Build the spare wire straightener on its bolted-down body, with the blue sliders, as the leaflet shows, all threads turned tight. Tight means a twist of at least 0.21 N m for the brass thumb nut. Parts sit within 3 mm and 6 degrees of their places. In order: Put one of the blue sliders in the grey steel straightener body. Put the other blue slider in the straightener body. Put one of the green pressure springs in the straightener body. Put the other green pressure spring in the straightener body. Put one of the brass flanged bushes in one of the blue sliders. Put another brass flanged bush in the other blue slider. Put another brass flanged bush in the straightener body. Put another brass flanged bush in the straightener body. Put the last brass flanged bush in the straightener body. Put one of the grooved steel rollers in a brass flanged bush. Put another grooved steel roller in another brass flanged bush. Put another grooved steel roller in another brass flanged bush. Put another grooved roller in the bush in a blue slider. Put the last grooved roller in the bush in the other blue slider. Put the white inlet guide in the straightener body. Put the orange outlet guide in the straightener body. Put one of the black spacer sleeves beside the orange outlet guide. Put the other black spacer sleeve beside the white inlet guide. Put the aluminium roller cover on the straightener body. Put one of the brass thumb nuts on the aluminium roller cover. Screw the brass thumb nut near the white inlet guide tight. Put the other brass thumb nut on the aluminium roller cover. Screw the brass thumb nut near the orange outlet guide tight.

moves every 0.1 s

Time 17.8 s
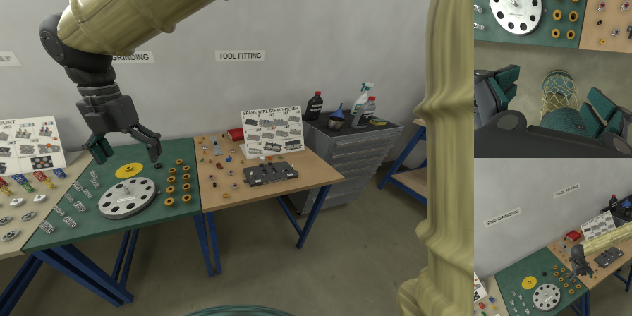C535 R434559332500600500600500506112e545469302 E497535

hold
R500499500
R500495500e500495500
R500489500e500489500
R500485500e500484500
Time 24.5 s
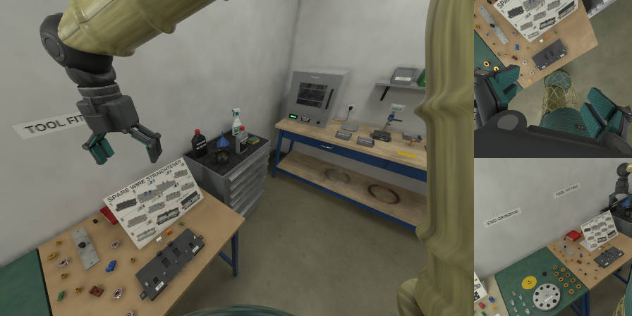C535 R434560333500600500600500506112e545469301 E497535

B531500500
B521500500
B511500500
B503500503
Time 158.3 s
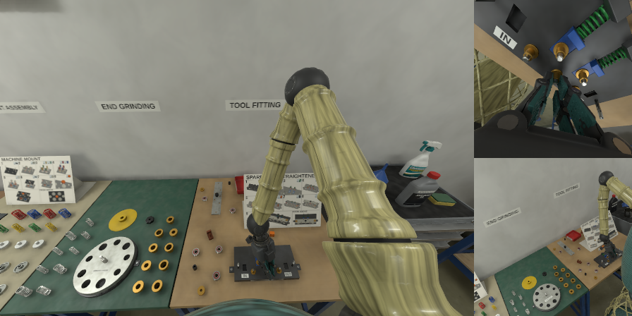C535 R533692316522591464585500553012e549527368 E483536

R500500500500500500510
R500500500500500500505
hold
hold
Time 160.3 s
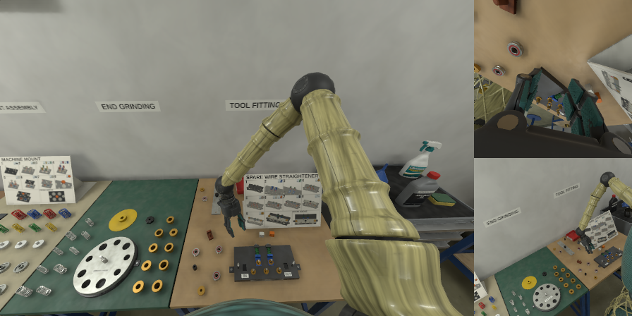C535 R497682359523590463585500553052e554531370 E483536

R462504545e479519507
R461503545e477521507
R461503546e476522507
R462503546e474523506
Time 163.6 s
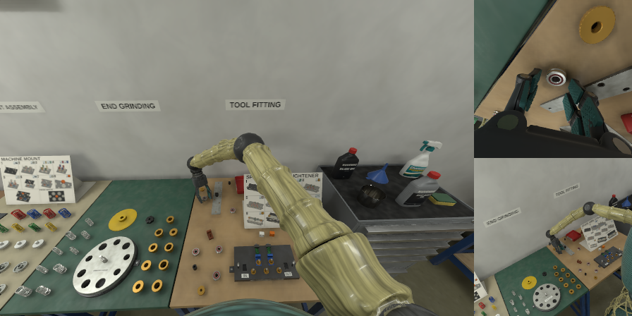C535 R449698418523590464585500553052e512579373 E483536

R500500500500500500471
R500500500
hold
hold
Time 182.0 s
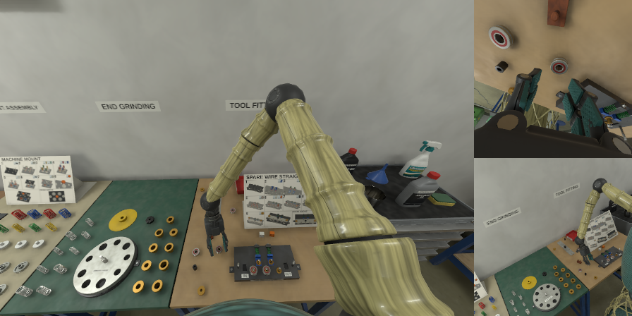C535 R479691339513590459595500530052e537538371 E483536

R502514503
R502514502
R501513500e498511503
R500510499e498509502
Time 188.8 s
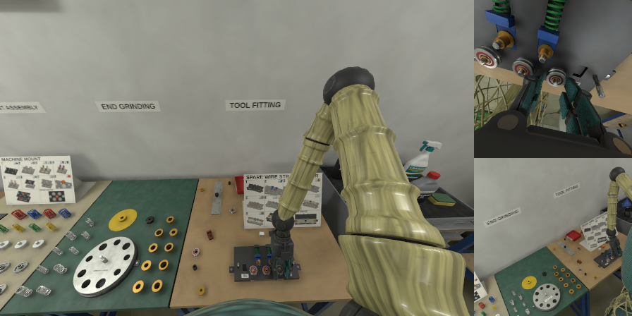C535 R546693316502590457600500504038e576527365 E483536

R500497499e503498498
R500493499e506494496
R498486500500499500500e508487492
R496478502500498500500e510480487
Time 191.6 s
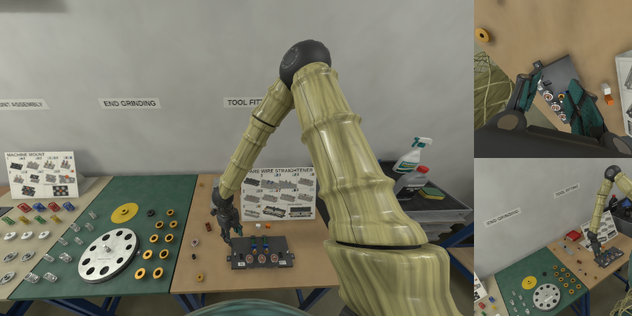C535 R496677344516597485568500574052e540513363 E483536

B447500499
B451500500
B461500500
B475500500
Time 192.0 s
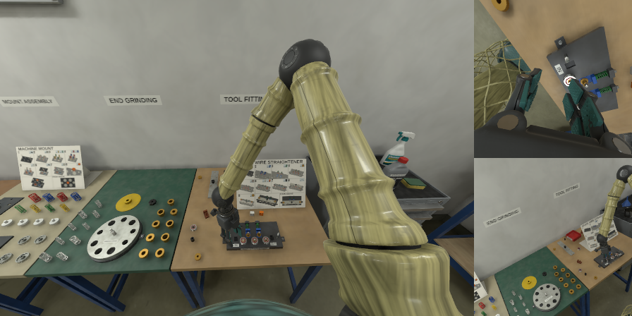C535 R496676344516598485568500574052e540513362 E483536

hold
hold
hold
hold
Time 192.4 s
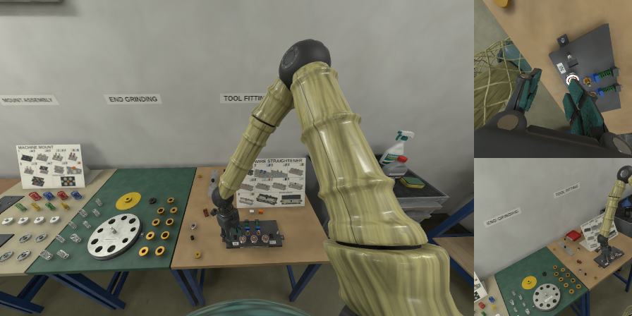C535 R496677344516597485568500574052e541513359 E483536

hold
R496500501501498500500
R490502506501496501500
R481504511501492502500
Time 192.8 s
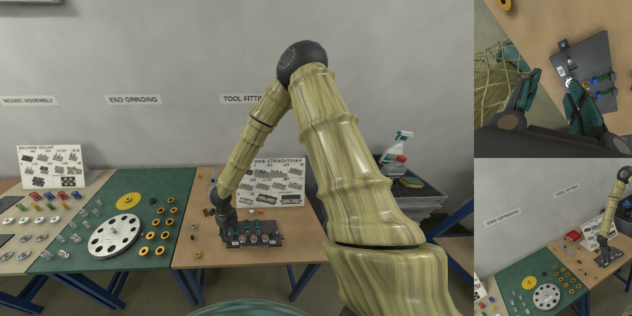C535 R493677346516598487564500577052e539513360 E483536

R473505514502488503500
R463507519503484504500e482514505
R455509523503481505500e481518507
R450511527503478505500e480522508
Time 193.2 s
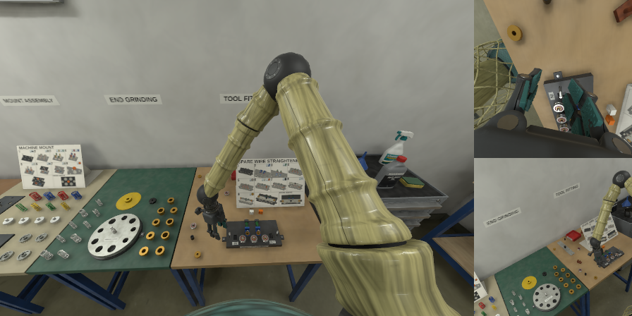C535 R476681355513599494542500591052e532519363 E483536

R448512529503477506500e481525509
R450511527502478507500e486525509
R453509524502479507500e489524509
R460507521502482506500e492523508
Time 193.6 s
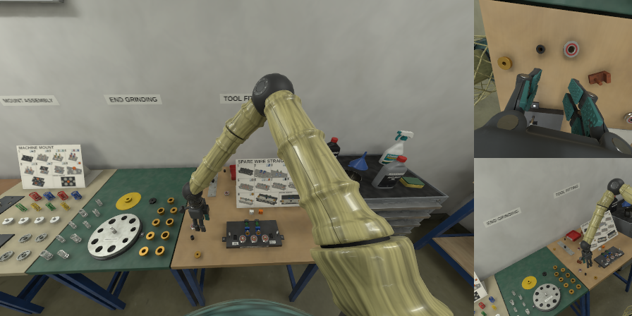C535 R454685366505600499511501599052e526531367 E483536

R468506518501486505500
R477506513501490504500
R484506508501493503500
R491506504501496502500
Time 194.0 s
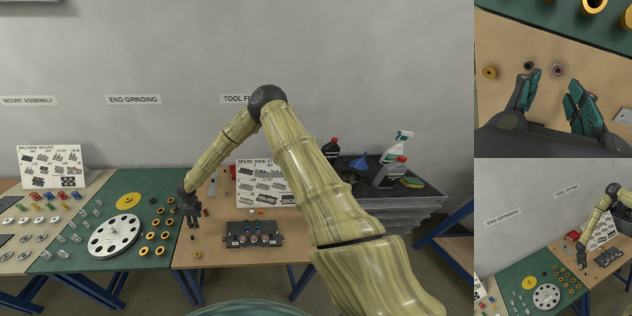C535 R445688371501600500497500600052e523538369 E483536

R496505503500498501500
R499505501
R500504500
R501502499
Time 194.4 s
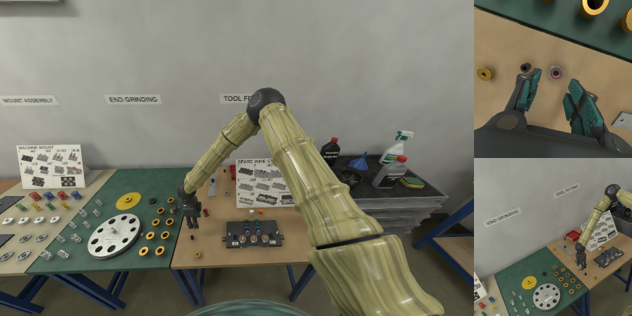C535 R444690372500600500495500600052e522540370 E483536

R500501499
hold
hold
hold
R500504500
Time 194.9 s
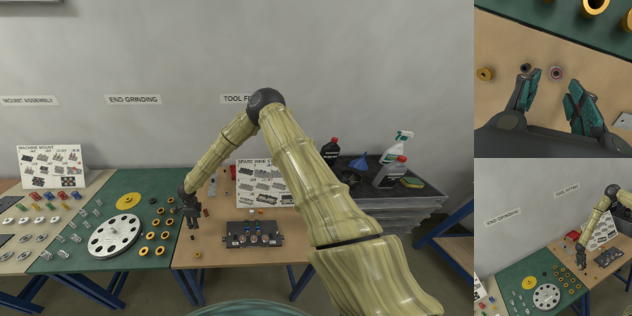C535 R444690372500600500495500600052e522540370 E483536

R500509501
R499514502e497511503
R499516502e495513503
R499516501e494512502
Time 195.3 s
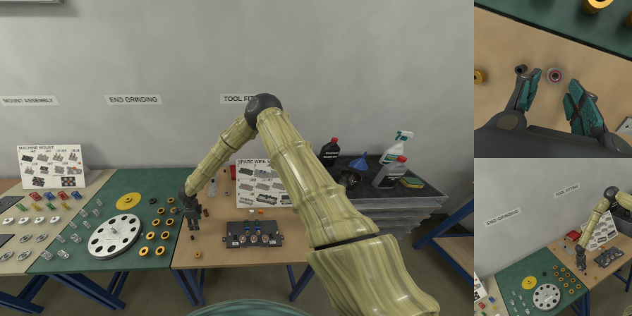C535 R444695373500600500495500600052e521545371 E483536

R499514500e494510501
R500510500501501500500e496507501
R501506500e499504501
Re499501500
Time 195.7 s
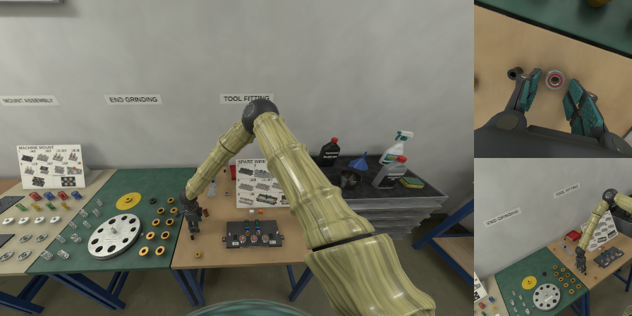C535 R444701373500600500496500600052e519548371 E483536

R500501500
hold
R500500500500500500471
R500499500
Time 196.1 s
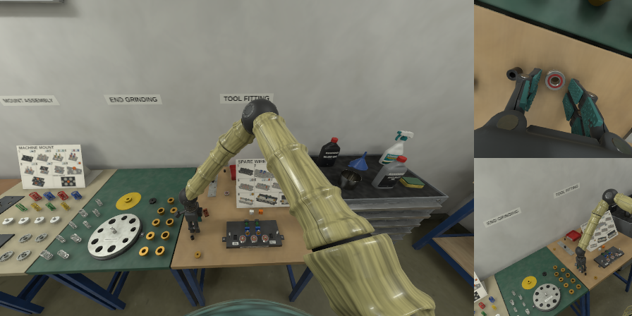C535 R444701373500600500496500600051e519548371 E483536

hold
hold
hold
hold
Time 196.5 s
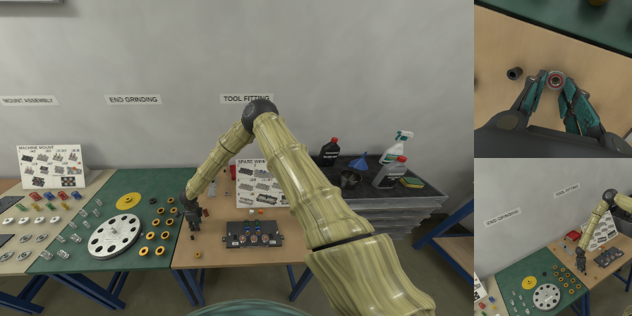C535 R444701373500600500496500600033e519548371 E483536

R500495500
R501490499500499500500
R505484499500497500500
R510482498500493500500
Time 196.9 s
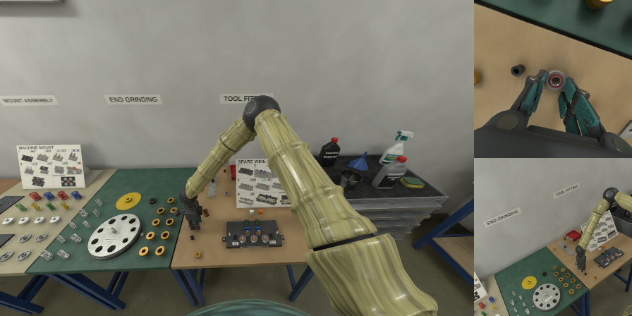C535 R445697373500600501494499600033e521545371 E483536

R520484497500487500500
R530489496499481500500e529491503
R539490496499474500500e540491504
R547488495500470499500e545489503
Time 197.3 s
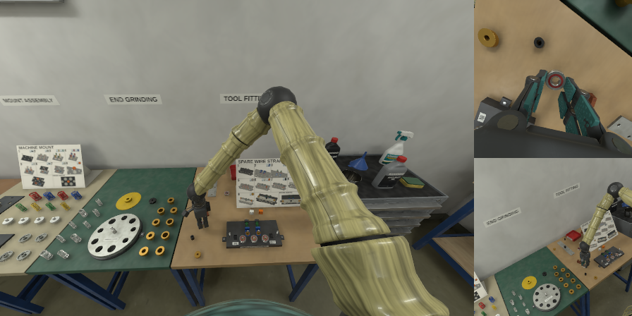C535 R458691371500600500466500594033e533539371 E483536

R551487494500468499500e547486500
R551486493500466500500e547485497
R552487493500465499500e549485495
R553486494500466499500e551487493
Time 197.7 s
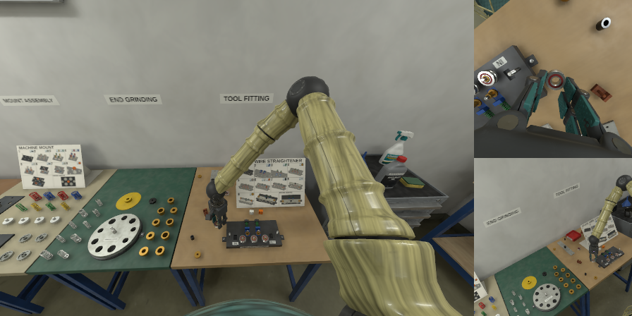C535 R477686369499600501428499570033e554532370 E483536

R552487494499466499500e552487491
R551487494499467499500e549487488
R546488494500470499500e544488487
R539491494500474499500e537491488
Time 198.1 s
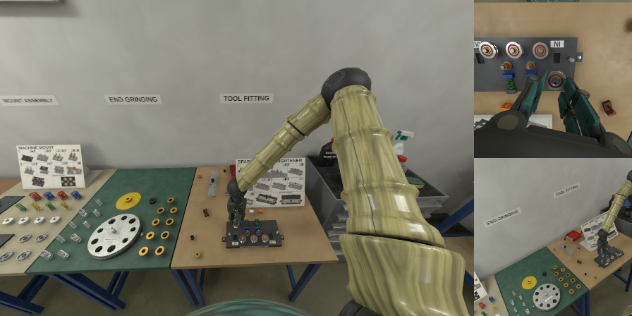C535 R502680366500600500402499520033e576527365 E483536

R530500496500480499500
R522509498500486499500
R513514499500491499500
R506515500500495500500
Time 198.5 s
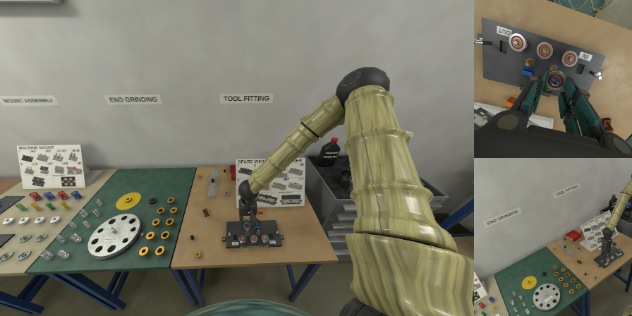C535 R512682365500600500400500498033e584527364 E483536

R502512500
R500508499e499508504
R499505499500501500500
R499503500
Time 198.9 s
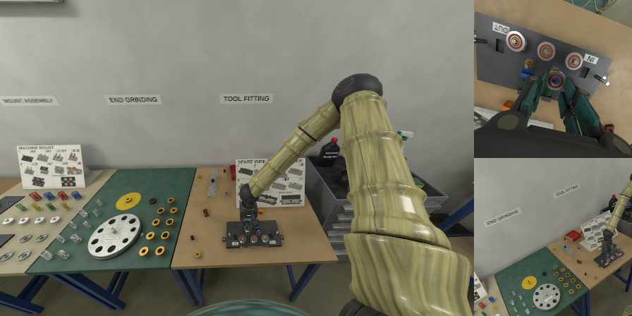C535 R513687364500600500400500495033e583531366 E483536

R500502500
R500501500
hold
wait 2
R500500499
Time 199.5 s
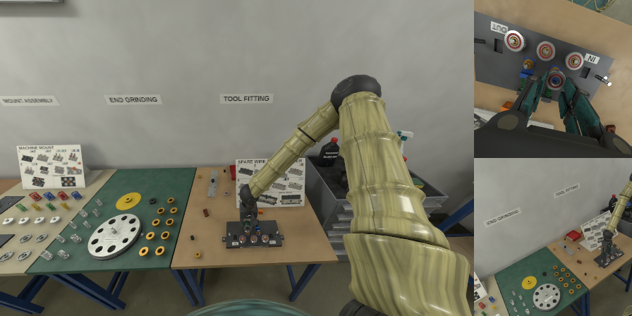C535 R513688365500600500400500496033e583531366 E483536

R501500498
R501501498
R500503499
R500505499
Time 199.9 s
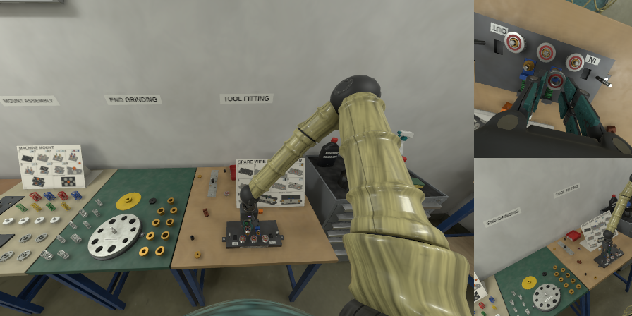C535 R514688364500600500400500496033e583532366 E483536

R500505500
R499505500
R499505499
R500505499
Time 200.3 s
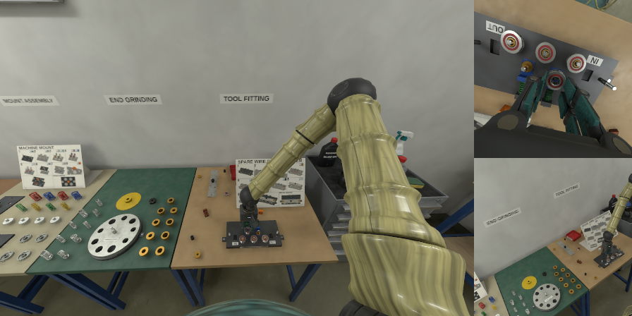C535 R514691364500600500400500496033e581534367 E483536

R500505500
R499505500
R499505500e502507502
R500505500e503507502
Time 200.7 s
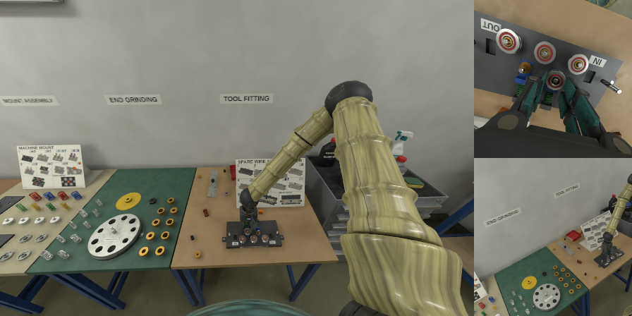C535 R514693364500600500400500496033e581536368 E483536

R500505499e500505502
R500504499e499503501
Re500501500
hold
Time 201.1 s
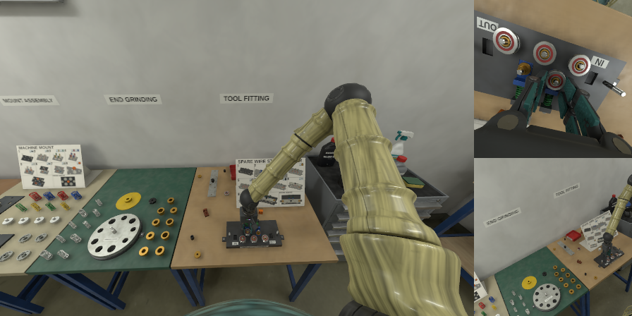C535 R514695364500600500400500496033e581537368 E483536

hold
R500501500500500500510
R500501500500500500505
hold
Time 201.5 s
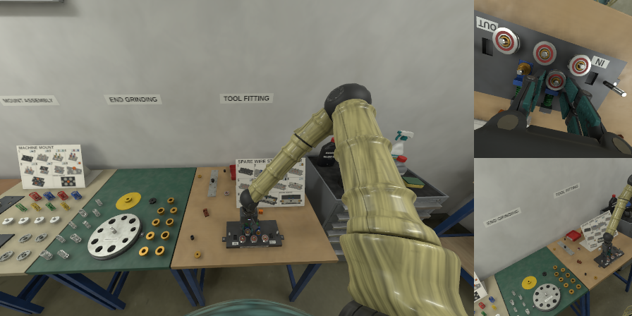C535 R514695364500600500400500496038e581537368 E483536

hold
R499496500
R499492499
R499485500
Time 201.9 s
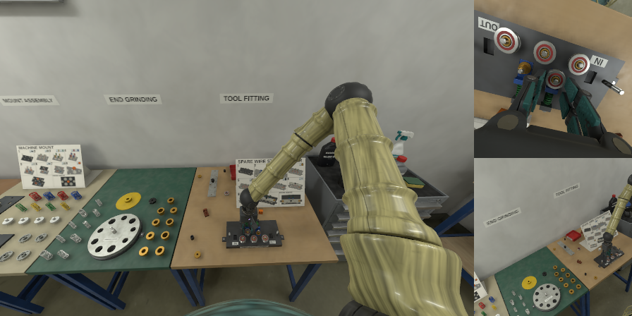C535 R514693364500600500400500496038e581536368 E483536

R497479503
R491479510501500500500
R483487518502500500500e493493499
R475493528502500500514e485500504
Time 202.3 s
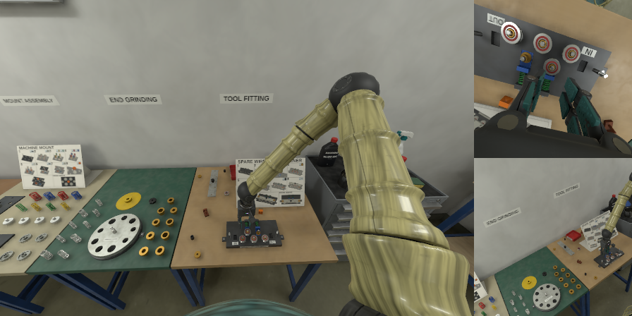C535 R510685369499600502400500496038e580530366 E483536

R468496537503500500500e477503507
R463497542504500500500e472505508
R460497544505500500500e470508508
R459497546505500500500e470509508
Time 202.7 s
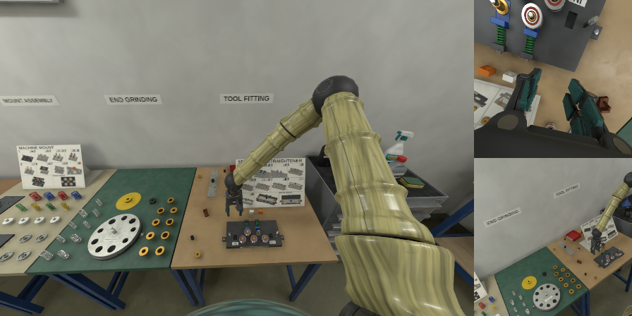C535 R497685383500600506400500496052e569533369 E483536

R460497547505500501500e471510507
R467497550505500501500e475511506
R475497554506500500500e482514506
R487498556506500500500e490515506
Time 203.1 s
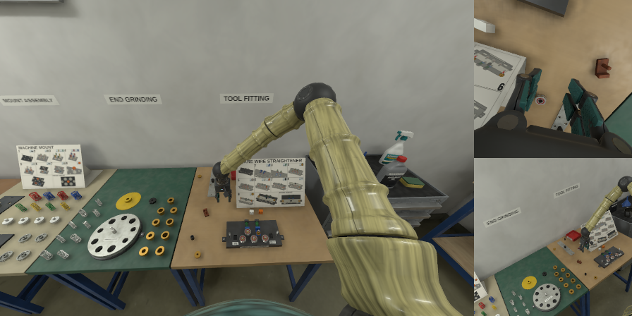C535 R480683408500599514400501496052e558538372 E483536

R498499554506500501500e497514505
R506500549505500501500e502513504
R510502540504500501500e504511503
R509506530e503511503
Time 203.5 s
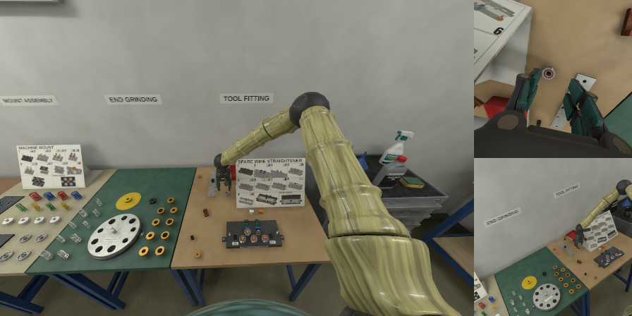C535 R480683429499598519400500496052e558545374 E483536

R507511519503500500500e500511503
R504513509e498511503
R501509503
R500506501
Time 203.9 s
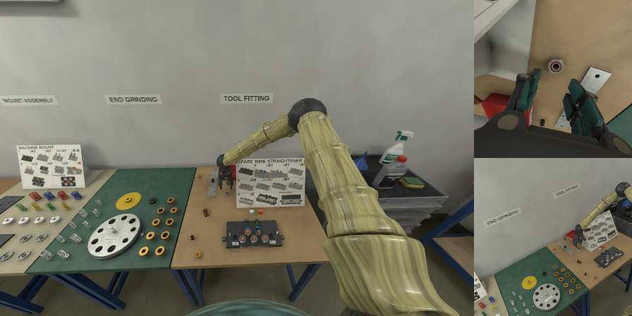C535 R482688435499598522400500496052e558549375 E483536

R500504499
R500503499
R500502500
hold
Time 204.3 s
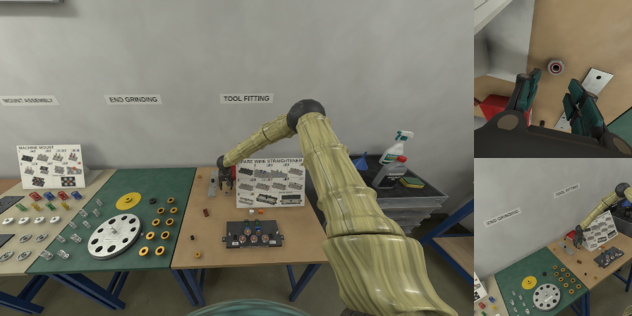C535 R482689435499598522400500496052e557550376 E483536

R500500499
R500500499
hold
hold
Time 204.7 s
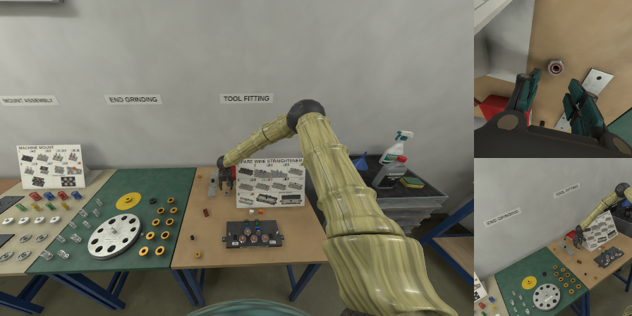C535 R482690435499598522400500496052e557550376 E483536

R500504500
R500508500
R501512499
R501515499
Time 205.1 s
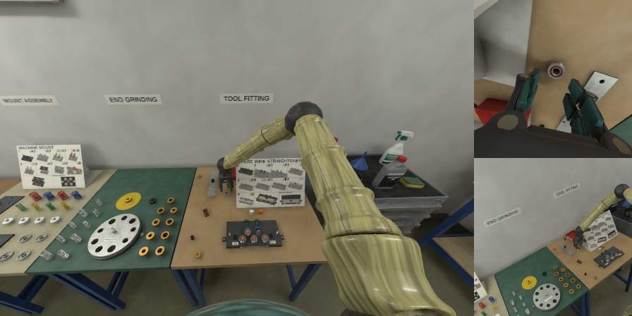C535 R483694435499598522400500496052e556552376 E483536

R500515499
R499513499
R500509500
R500505500
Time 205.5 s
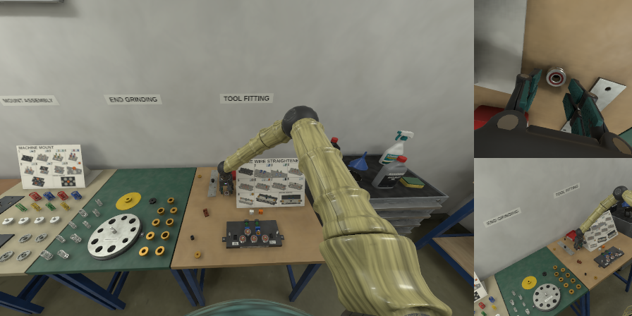C535 R483699435499598522400500496052e554556377 E483536

R500502500
hold
R499500500499500500471
hold
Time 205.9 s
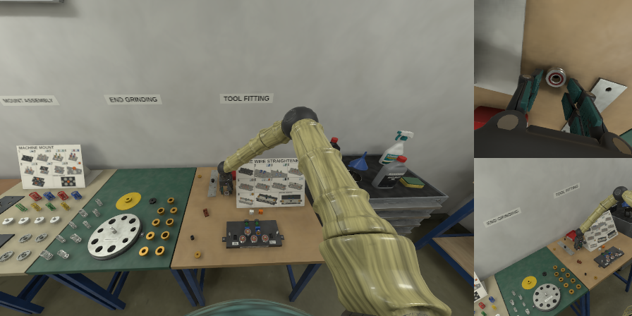C535 R483699435499598521400500496038e554556377 E483536

R500500499500500500500
R500500499
hold
hold
R500495500e504499500
